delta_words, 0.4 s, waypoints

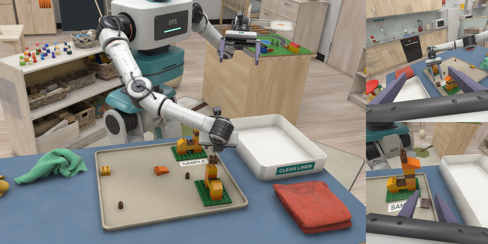R 149 705 1107, 3 68 73, 100 0 -4, 48. L 241 434 1323, -14 34 -93, -99 1 15, 128. Base. Camera 783, 2 48 88, 100 -4 0

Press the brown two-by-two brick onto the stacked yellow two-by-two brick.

R down 17 tipaway 0 L right 0
